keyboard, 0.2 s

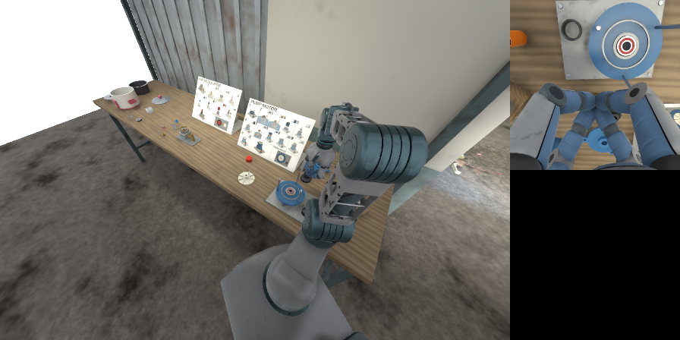R 252 555 484, 1 100 0, -12 0 99, 4, tips 0 -12 155, 12 0 154, 0 11 155, -11 0 155. Base. Camera 733, 0 74 67, 100 0 0

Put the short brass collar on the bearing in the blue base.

> a43 r12 s6 q1 x4 thumb 0 1 -1 index -2 0 -2 middle 0 -2 -2 ring 1 0 -2
